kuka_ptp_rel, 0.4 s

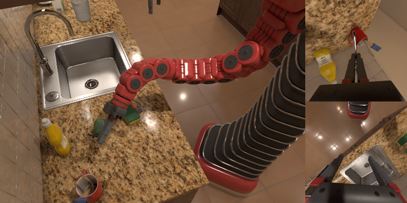R joints 27 37 -28 5 19 -40 37, 632 4 1249, 0 0 -100, 0 100 0, 80. L joints 49 12 -18 20 -65 -24 3, 552 647 1085, 14 81 -57, -78 45 45, 5. Torso joints 841. Camera 226 909 1784, 26 -56 -79, -91 -42 0

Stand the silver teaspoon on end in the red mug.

L: PTP_REL {A1 0.06, A2 2.95, A3 7.86, A4 -5.01, A5 1.19, A6 5.71, A7 34.14}
L: GRIP(0.0)
